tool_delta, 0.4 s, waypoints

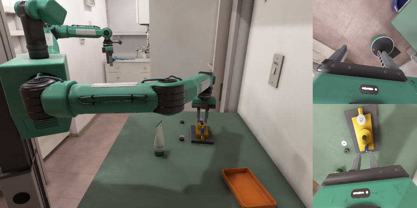R 226 426 880, 0 100 -1, 99 0 -14, 25. L -343 227 1434, 0 100 0, 38 0 -92, 110. Base. Camera 1546, 0 36 93, 100 1 0

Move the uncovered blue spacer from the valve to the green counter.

R498506506499500500500 L500500500500500500500 B500500500
